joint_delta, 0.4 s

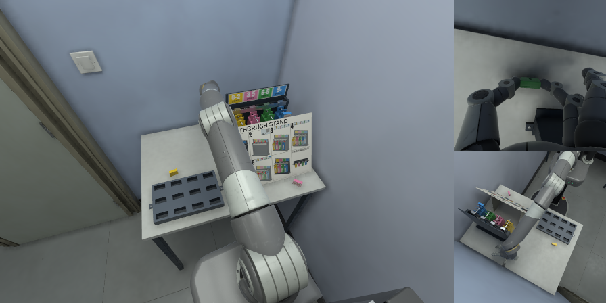R joints 2 70 -19 46 -1 62 59, 856 -158 40, 21 -13 -97, -1 -99 13, 36, tips 0 -31 175, 30 105 171, 0 29 177, -30 105 171. Torso joints 753. Base. Head -23 49. Camera 12 126 819, 60 -26 -75, -39 -92 0

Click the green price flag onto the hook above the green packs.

R486405490561478521460485t500506499i500490505m500493498r500494503 E501500
